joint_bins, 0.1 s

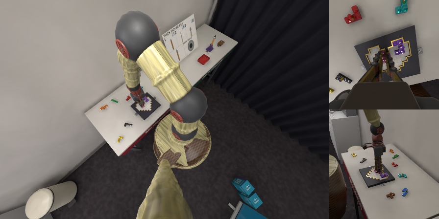R joints -3 9 40 113 0 19 16, 434 24 40, 0 0 -100, -24 -97 0, 9. Torso joints 246. Camera 17 153 892, 27 -25 -93, -69 -73 0

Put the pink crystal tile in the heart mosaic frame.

128 128 128 128 128 128 128 46 128
